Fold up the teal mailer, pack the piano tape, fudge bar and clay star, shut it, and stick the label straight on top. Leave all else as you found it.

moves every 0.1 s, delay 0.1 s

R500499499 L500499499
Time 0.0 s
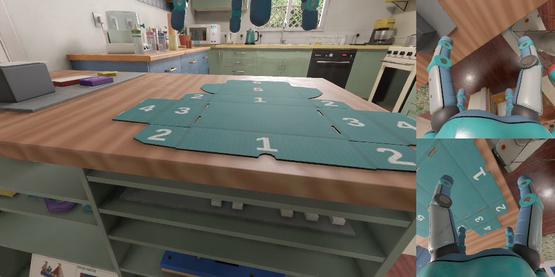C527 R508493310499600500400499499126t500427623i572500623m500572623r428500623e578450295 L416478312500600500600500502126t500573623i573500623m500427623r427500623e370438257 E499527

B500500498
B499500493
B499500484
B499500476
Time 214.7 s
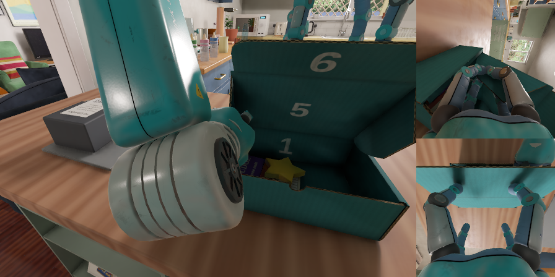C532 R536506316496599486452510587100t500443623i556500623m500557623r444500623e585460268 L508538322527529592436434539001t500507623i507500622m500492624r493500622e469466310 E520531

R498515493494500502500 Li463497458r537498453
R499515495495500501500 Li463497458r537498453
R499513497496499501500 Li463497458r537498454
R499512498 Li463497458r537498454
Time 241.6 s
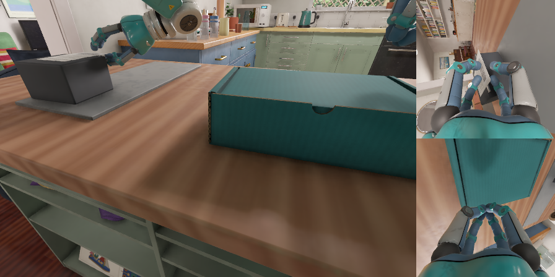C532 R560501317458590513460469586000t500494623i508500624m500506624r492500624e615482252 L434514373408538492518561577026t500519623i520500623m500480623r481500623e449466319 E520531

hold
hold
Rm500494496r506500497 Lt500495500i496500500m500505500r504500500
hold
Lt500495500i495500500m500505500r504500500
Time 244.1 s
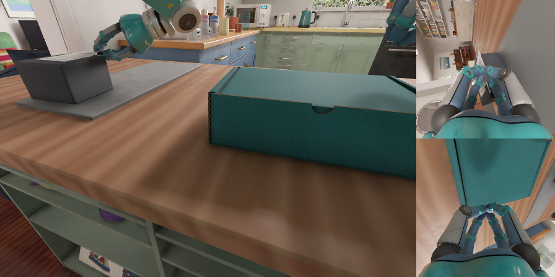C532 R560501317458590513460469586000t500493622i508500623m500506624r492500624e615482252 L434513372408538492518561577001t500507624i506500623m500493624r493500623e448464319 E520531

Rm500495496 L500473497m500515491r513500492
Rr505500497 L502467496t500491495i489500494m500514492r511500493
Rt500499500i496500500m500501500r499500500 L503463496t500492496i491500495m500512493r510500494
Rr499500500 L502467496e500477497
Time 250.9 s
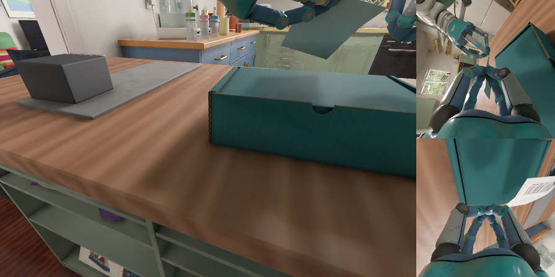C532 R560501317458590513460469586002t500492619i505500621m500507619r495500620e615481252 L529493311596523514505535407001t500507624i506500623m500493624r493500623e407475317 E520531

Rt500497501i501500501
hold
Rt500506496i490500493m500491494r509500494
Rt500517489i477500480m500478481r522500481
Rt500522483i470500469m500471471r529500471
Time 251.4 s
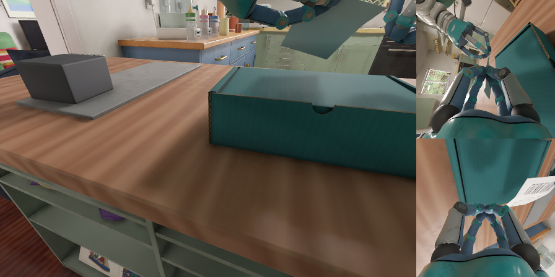C532 R560501317458590513460469586005t500490620i506500622m500509620r494500621e615481252 L529493311596523514505535407001t500507624i506500623m500493624r493500623e407475317 E520531

Rt500514490i478500481m500479483r521500482
Rt500507496i486500491m500487492r512500492
Rt500501500i495500498m500496498r504500498
Rt500496502i502500502m500502502r497500502
Rr497500502
Ri500500501
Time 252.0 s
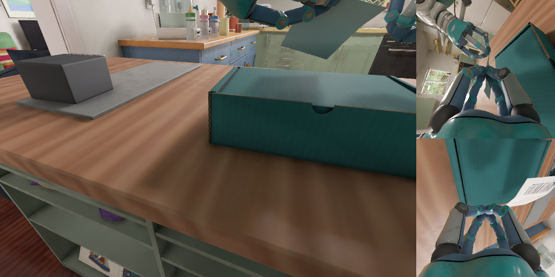C532 R560501317458590513460469586005t500491620i506500621m500509619r494500620e615481252 L529493311596523514505535407001t500507624i506500623m500493624r493500623e407475317 E520531

Rt500506497i490500494m500491494r509500495
Rt500517489i477500480m500478482r523500482
Rt500522483i470500469m500471472r530500471
Rt500514490i478500481m500479483r522500482
Rt500507496i486500491m500487492r513500492
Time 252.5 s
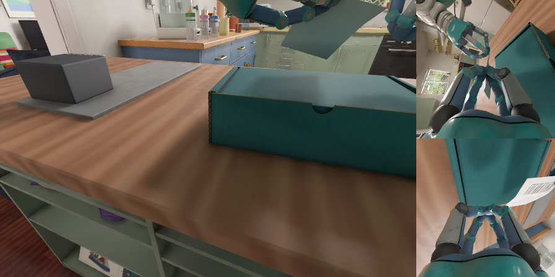C532 R560501317458590513460469586001t500493618i504500620m500507618r495500619e615481252 L529493311596523514505535407001t500507624i506500623m500493624r493500623e407475317 E520531

Rt500500499i495500498m500496498r504500498
Rt500496502i501500502m500502502r497500502
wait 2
Rt500506497i490500494m500491495r509500495
Rt500516489i477500480m500478482r523500482
Rt500522483i470500468m500470471r530500471
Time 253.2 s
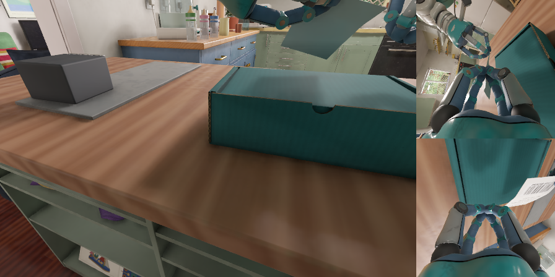C532 R560501317458590513460469586003t500491619i505500622m500508619r494500620e615481252 L529493311596523514505535407001t500507624i506500623m500493624r493500623e407475317 E520531

Rt500515490i477500480m500478482r522500482
Rt500507496i485500490m500486491r514500491
Rt500501499i494500497m500495497r505500498
Rt500496502i501500502m500502502r497500502
Rr498500502
Rt500498501
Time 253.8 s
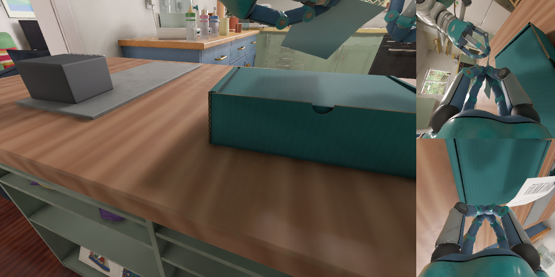C532 R560501317458590513460469586004t500491619i505500622m500509619r494500620e615481252 L529493311596523514505535407001t500507624i506500623m500493624r493500623e407475317 E520531

Rt500506496i490500493m500490494r509500494
Rt500516489i477500480m500477482r523500481
Rt500522484i470500469m500471472r530500471
Rt500514491i478500481m500479483r522500483
Rt500506496i486500490m500487491r514500491
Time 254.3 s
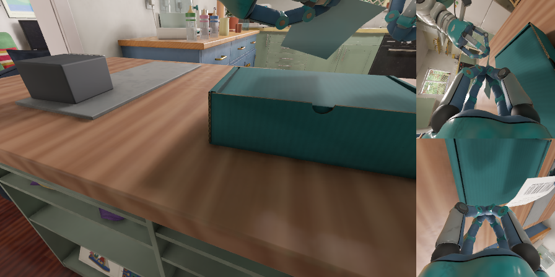C532 R560501317458590513460469586000t500494617i503500620m500507618r495500619e615481252 L529493311596523514505535407001t500507624i506500623m500493624r493500623e407475317 E520531

Rt500499500i495500498m500495498r505500499
Rt500495502i501500502m500502502r498500502
hold
Rt500498501
Rt500507497i490500493m500490494r509500494 Lt500494497i488499493m500512493r511499493
Rt500517490i477500480m500477482r522500482
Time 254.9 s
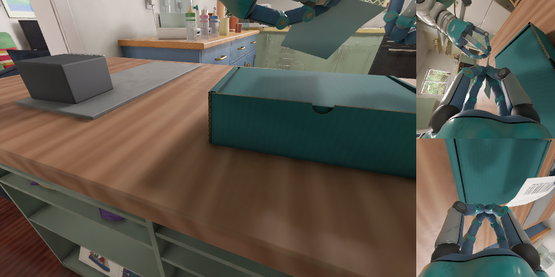C532 R560501317458590513460469586008t500489620i506500623m500510620r493500622e615481252 L529493311596523514505535407001t500507624i506500623m500493624r493500623e407475317 E520531

Rt500522484i470500469m500471472r529500472
Rt500514490i478500480m500479482r521500482
Rt500507496i486500490m500487491r513500492
Rt500501500i495500498m500495498r504500499
Rt500496502i501500502m500502502r497500503
L499499499i489499494m500512494r510499494
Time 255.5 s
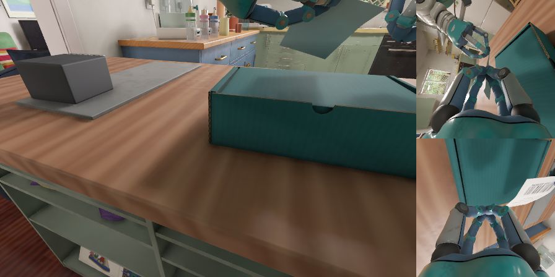C532 R560501317458590513460469586003t500492619i505500622m500508619r494500621e615481252 L529493311596523514505535407001t500507624i506500623m500493624r493500623e407475317 E520531

L497506497499506499500t500495498i491499495m500511495r509499495
Rt500502499i496500497m500496498r503500498 L494514494499512498500m500510495r508499495e489507496
Rt500513493i481500485m500482487r518500486 L493517493498511499500i492500496m500509495r508499496e490510496
Rt500521485i471500471m500471474r529500473 L495516492497507501500t500496497i493500496r507499496e495510497
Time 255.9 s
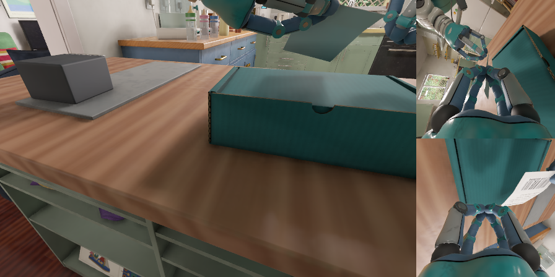C532 R560501317458590513460469586005t500490619i505500622m500509620r493500621e615481252 L527498310598522503495534406001t500507624i506500623m500493624r493500623e404478316 E520531

Rt500517488i475500477m500475479r525500478 L497514493496502502500r507499496e498510498
Rt500510494i483500487m500484488r516500488 L498512493495500503500i495500497m500508496r507499496e499511498
Rt500503498i491500495m500492495r508500496 L498510494493499505500r507499496e501507499
Rt500496501i500500501m500501501r498500501 L499508496493499506500r507499496
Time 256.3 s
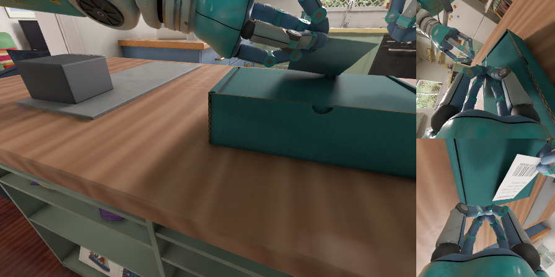C532 R560501317458590513460469586001t500493618i504500620m500507618r495500620e615481252 L526504307597525498491527404001t500507624i507500623m500492624r493500623e403482315 E520531

Rt500496501i501500502m500502502r497500502 L500507497494499506500r507499496
Ri500500501m500501501 L500504498495498505500
Rt500501499i496500498m500496498r503500499 L499502498497499503500
Rt500513493i481500485m500482487r518500487
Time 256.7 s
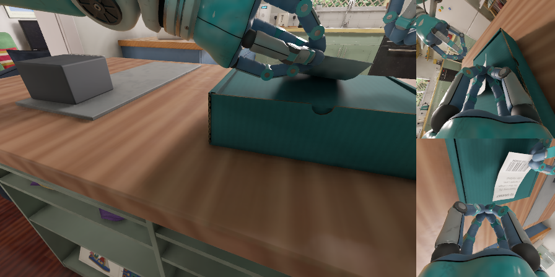C532 R560502317458590513460469586007t500489620i506500623m500510620r492500622e615482252 L526507306595532498491518402001t500507624i507500623m500492624r493500623e404480316 E520531

Rt500522485i471500471m500471474r529500473
Rt500520486i472500471m500472474r528500473 L500498500
Rt500512492i479500482m500480484r520500484
Rt500506497i487500491m500487492r512500493
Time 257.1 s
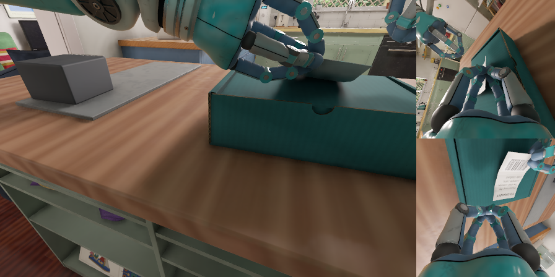C532 R560502317458590513460469586000t500494618i504500620m500507618r495500619e615482252 L526508306594533497491517402001t500507624i507500623m500492624r493500623e404479316 E520531

Rt500499500i495500498m500496498r503500499
Rt500496502i501500502m500502502r497500502
Rt500496501
Rt500498501
R494500501t500507497i488500492m500489493r510500494
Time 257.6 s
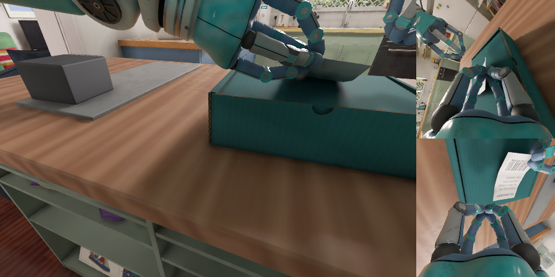C532 R560502317458590513460469586007t500489620i506500623m500510620r492500622e615482252 L526508306594533497491518402001t500507624i507500623m500492624r493500623e404479316 E520531

R479503506t500518489i475500478m500476480r524500480
R466505510t500522485i471500470m500471473r529500473
R462506512t500514491i478500481m500479483r521500483
R465508510t500507496i486500491m500487492r512500493
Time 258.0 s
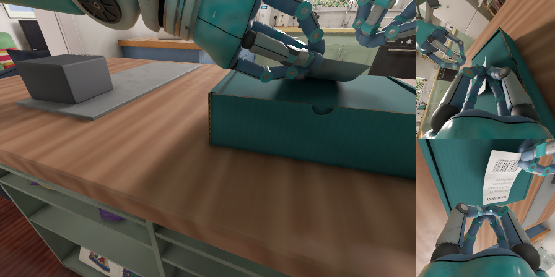C532 R548504321458590513460469586000t500494618i504500620m500507618r495500619e608482258 L526508306594533497491518402001t500507624i507500623m500492624r493500623e404479316 E520531

R472511508t500500499i495500498m500496498r503500499
R478514506t500496502i501500502m500502502r497500503
R484516504t500497501i500500501m500501501r498500502
R489515502
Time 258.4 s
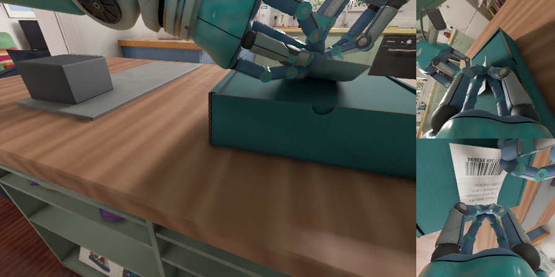C532 R537511324458590513460469586006t500490620i506500623m500509620r492500622e601485262 L526508306594533497491518402001t500507624i507500623m500492624r493500623e404479316 E520531

R495511501t500507496i488500492m500489493r512500493
R499508500t500517489i475500478m500476481r525500480
R500507499t500521484i471500469m500471473r530500471
R500507498t500517489i473500476m500474479r526500478
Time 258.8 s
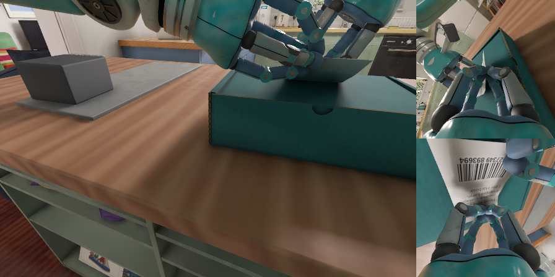C532 R536514325458590513461469586000t500493618i504500621m500507618r495500620e600487262 L526508306594533497491518402001t500507624i507500623m500492624r493500623e404479316 E520531

R500507498t500519486i469500470m500470474r529500473
Rt500520486m500469474r529500473
Ri468500470m500468474r530500473
Ri467500469
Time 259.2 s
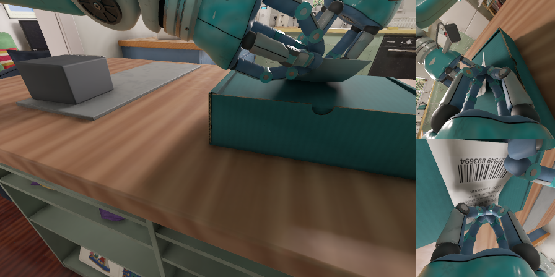C532 R536515325458590514461468586000t500494618i504500621m500507619r496500619e600488262 L526508306594533497491518402001t500507624i507500623m500492624r493500623e404479316 E520531

Rm500468473 Lt500497499i497500499m500505498r504500498
Rt500520486m500467472r531500472 L500498499t500499500i499500500m500501500r501500500
Ri466500468 Lt500501500i501500500m500499500r499500500
Rt500521486 Lt500503500i503500500m500498500r497500500
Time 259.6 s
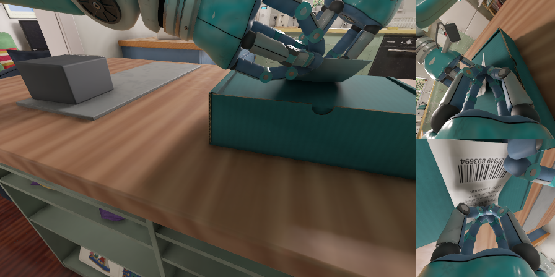C532 R536514325458590514461468586000t500495618i504500621m500506620r496500620e600488262 L525508306594533497491518402002t500507624i507500623m500492625r492500623e404479316 E520531

Ri466500467 Lt500504499i504500499m500497499r496500499
Rt500521485m500466471 L500498500t500508500i506500500m500493499r493500500
Ri465500466r532500471 Lt500509500m500494499r491500500
Rm500466470 Lt500509501r490500501
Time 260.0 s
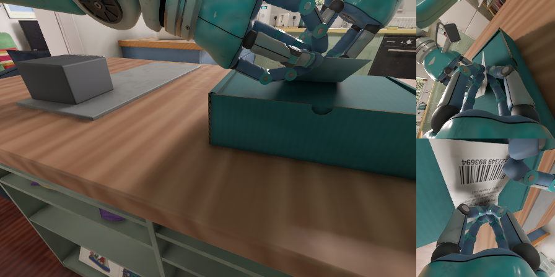C532 R536514325458590514461468586000t500495619i504500622m500506621r496500621e600487262 L526508306594533497491518402010t500511622i512500623m500487624r489500622e405479316 E520531

Lt500503500i502500500m500499500r493500501
R500508499r532500470 Lt500499500r495500501
Lr498500501
hold
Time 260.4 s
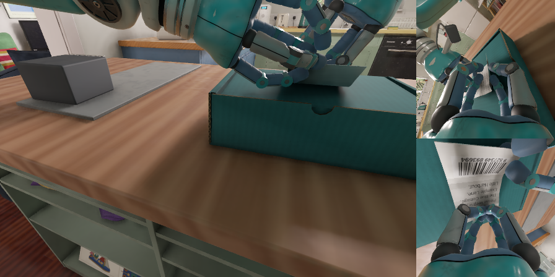C532 R536514325458589514461468586000t500495619i504500622m500506621r496500621e600488262 L526508306594533497491518402017t500516623i514500623m500485624r481500623e405479317 E520531

L499498500r501500500
L499498499
L499498498r502500499
L498499497r502500499
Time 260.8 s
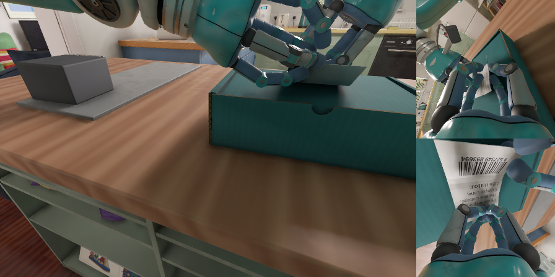C532 R536514325458589514461468586000t500495619i504500622m500506621r496500621e600488262 L525507306594533497491518402016t500515623i514500623m500485624r481500624e404479316 E520531

L498499497r503500499
L498499498
L498498497r503500499
L497498496r504500499
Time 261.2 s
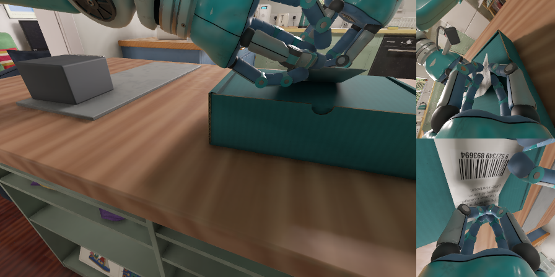C532 R536514325458589514461468586000t500495619i504500622m500506621r496500621e600487262 L525507305594533498491518402016t500515623i514500623m500485624r481500624e404480316 E520531

L497498496r505500498
L497498495r507500498
L497498495r508500497
L497497495r510500496
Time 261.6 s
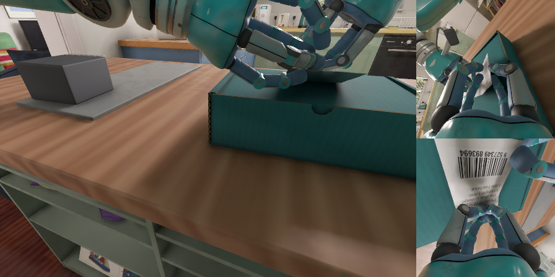C532 R536514325458589514461468586000t500495619i504500622m500506621r496500621e600487262 L524507304594533498491518402016t500515623i514500623m500485624r479500625e403480316 E520531

L498497495
L498497495r512500495
Lr509500496
Lr509500496
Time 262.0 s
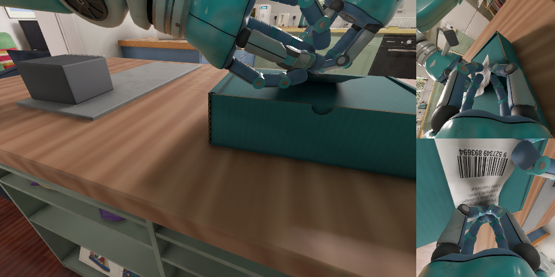C532 R536514325458589514461468586000t500495619i504500622m500506621r496500621e600487262 L524507303594533498492518402016t500515623i514500623m500485624r480500625e403481315 E520531

Lr509500495
Lr502500499
L499500499r498500501
L498500498r497500502e498507498
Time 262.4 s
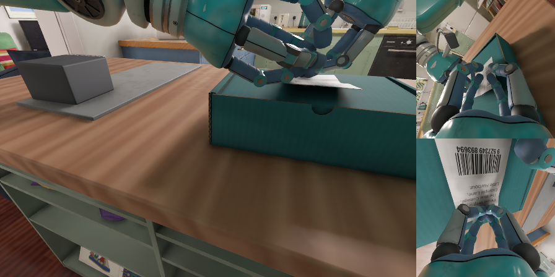C532 R536514325458589514461468586000t500495619i504500622m500506621r496500621e600487262 L524507302594533497491518402016t500515623i514500623m500485624r488500621e403481316 E520531

L498499498e498508498
L499499497e499505499
L499499497e499504499
L498499498e498505498
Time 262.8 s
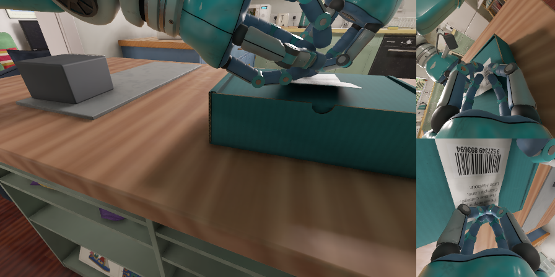C532 R536514325458589514461468586000t500495619i504500622m500506621r496500621e600487262 L523507301594533497491518402016t500515623i514500623m500485624r486500623e402483315 E520531

L499499499e499502499
hold
hold
hold
hold
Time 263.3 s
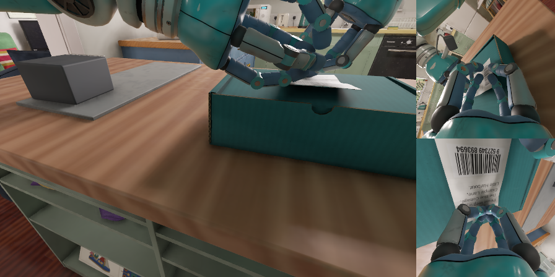C532 R536514325458590514461468586000t500495619i504500622m500506621r496500621e600487262 L523507300594533497491518402016t500515623i514500623m500485624r486500623e401484315 E520531

hold
L500500501
hold
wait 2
L492499506503498511500
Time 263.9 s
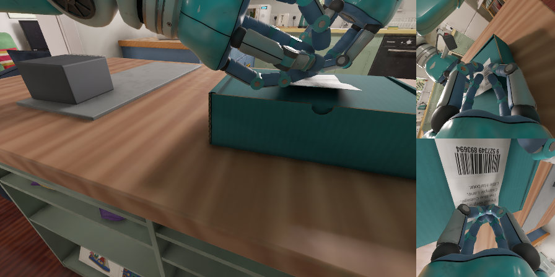C532 R536514325458590514461468586000t500495619i504500622m500506621r496500621e600487262 L523507301594533497491518402016t500515623i514500623m500485624r486500623e401484315 E520531

L484499511506496522500
L482498513507495526500
L482500512506495525500
L483505512505497519500
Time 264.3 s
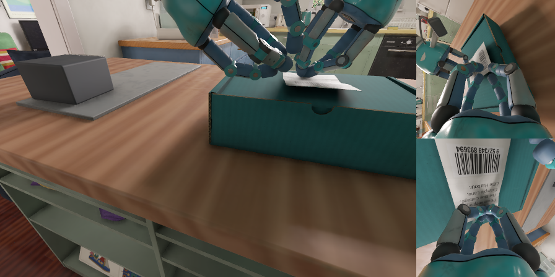C532 R536514325458590514461468586000t500495619i504500622m500506621r496500621e600487262 L516507305580559507491523403016t500515623i514500623m500485624r486500623e403466316 E520531

L487511512503498512500
L493512508501499506500
L498509503
L499507501
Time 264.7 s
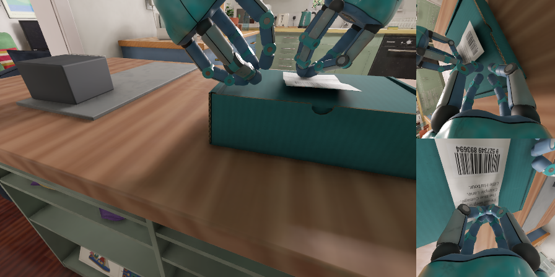C532 R536514325458590514461468586000t500495619i504500622m500506621r496500621e600487262 L511512309570571511490525404016t500515623i514500623m500485624r486500623e404458316 E520531

L500506501
hold
hold
Lr496500502
hold
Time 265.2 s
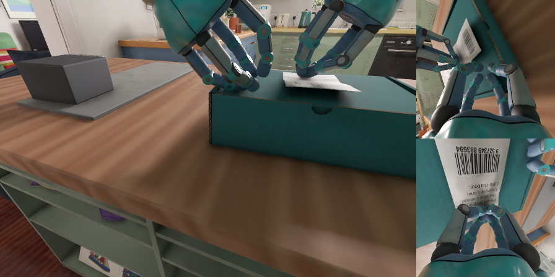C532 R536514325458590514461468586000t500495619i504500622m500506621r496500621e600487262 L511514310570571511490525404016t500515623i514500623m500485624r488500622e405460316 E520531

R500507498 Lr495500502
R499505493 Lr494500502
R497503488
R495503484 Lr493500502
R494504483
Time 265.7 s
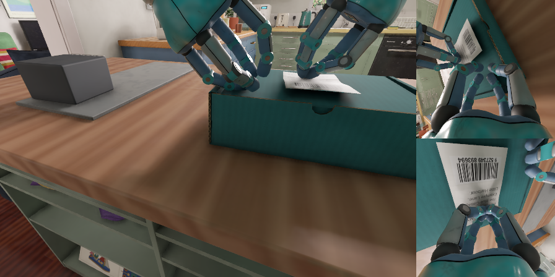C532 R535514322458590514461468586000t500495620i504500623m500506621r495500621e601488261 L511514310569571511490525404016t500515623i514500623m500485624r488500622e405459316 E520531

R495504482 Lr493500502
R495504482i465500465 Lr492500503
R495505482
R495504482 Lr492500503
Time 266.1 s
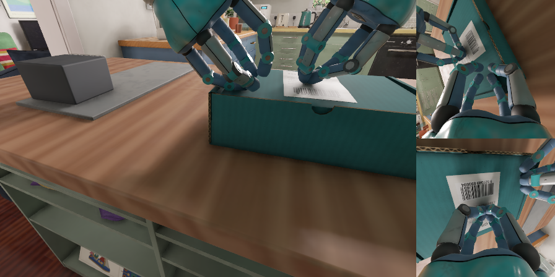C532 R533514315458590514461468586000t500495620i504500623m500506621r495500621e603490259 L511514310570571511490525404016t500515623i514500623m500485624r487500622e405459316 E520531

R495504482 Lr491500503
R494504482
R494504482
R495504483
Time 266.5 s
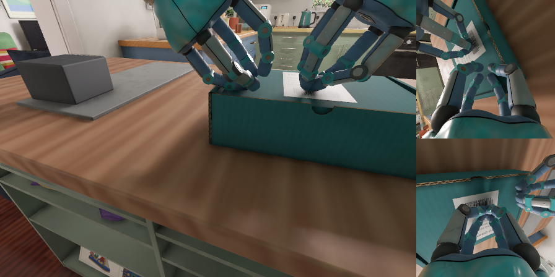C532 R531514308458590514461468586000t500495620i504500623m500506621r495500621e605491257 L511514309570571511490525404016t500515623i514500623m500485624r487500623e405459316 E520531

R497503489
R499503495 Lr490500502
hold
Lr490500503
R501503498
R507504496
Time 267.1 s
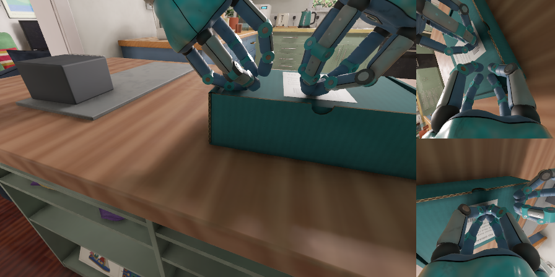C532 R530515305458590514461468586000t500495620i504500623m500506621r495500621e606492256 L511513309570571511490525404016t500515623i514500623m500485624r486500622e405459316 E520531

R513504495 Lr490500503
R516506499
R516507506
R513508513 Lr490500503
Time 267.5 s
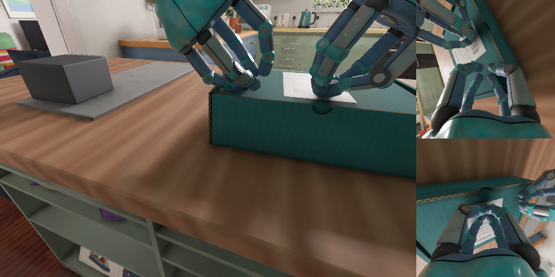C532 R533515304457589514461468586000t500495620i504500623m500506621r496500621e609493254 L511513310570571511490525404016t500515623i514500623m500485624r486500623e405459317 E520531

R511508518
R510507521 Lr490500503
R510506522 Lr490500503
R509505522
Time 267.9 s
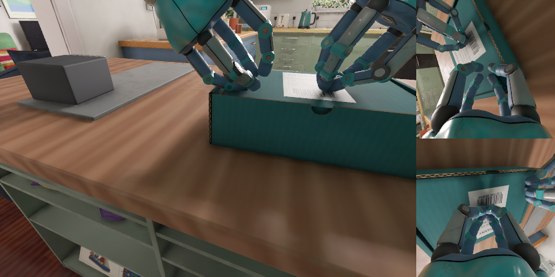C531 R538515311457589514460468586000t500495620i504500623m500506621r496500621e608491255 L511513310570571511490525404016t500515623i514500623m500485624r486500623e405460317 E520531

R509505522
R508504521
R507504521
R501504519
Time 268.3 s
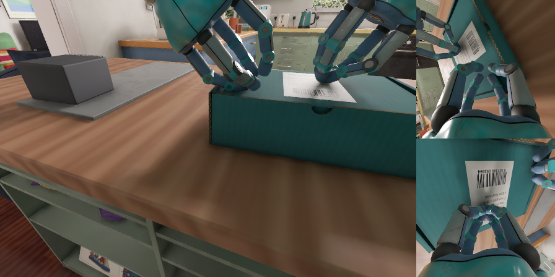C531 R541514319458590513460469586000t500495620i504500623m500506621r496500621e605489258 L511513310570571511490525404016t500515623i514500623m500485624r486500623e405459317 E520531

R494503516
R488502512
R485500508
R484499504
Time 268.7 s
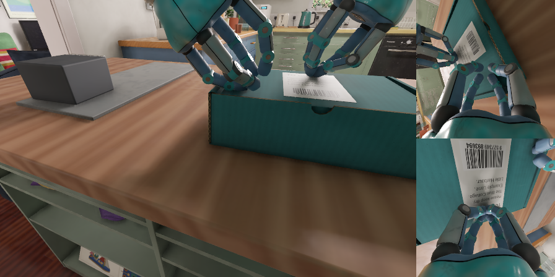C532 R539514325458590513460469586000t500495620i504500623m500506621r496500621e600487262 L511513310570571511489525404016t500515623i514500623m500485624r486500623e405459316 E520531

R484498500
R486498493m500466469
R500499500r533500469 L500499500500500500500
hold
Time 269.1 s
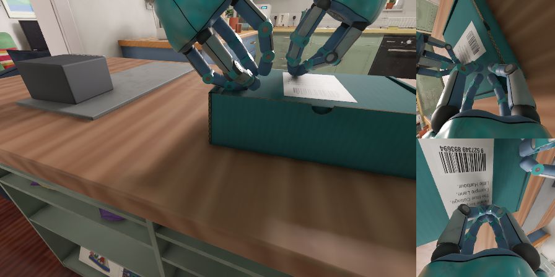C532 R532514325458590513460469586000t500495620i504500623m500506621r495500621e597487263 L511513309570571511489525404016t500515623i514500623m500485624r486500623e405459316 E520531

hold
R499499499
hold
Rt500520484i466500466m500467470r531500470 Lr493500502
R493502490t500515489i472500475m500474479r525500479
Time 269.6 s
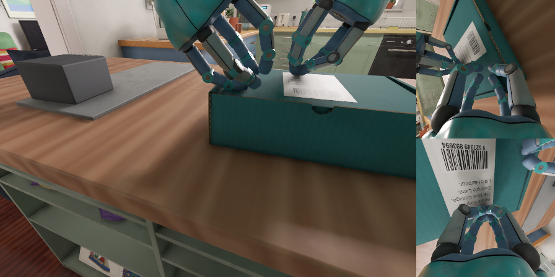C532 R534514326458590513460469586000t500495620i504500623m500506621r495500622e597487263 L511513309570571511489525404016t500515623i514500623m500485624r483500624e405459316 E520531

R483505476t500508494i480500485m500482488r517500488
R482506470t500502498i489500493m500491495r508500495 Lr494500502
R488504473t500497501i497500498m500498499r500500499
R493503477t500509495i481500486m500483489r515500490 Lr495500502
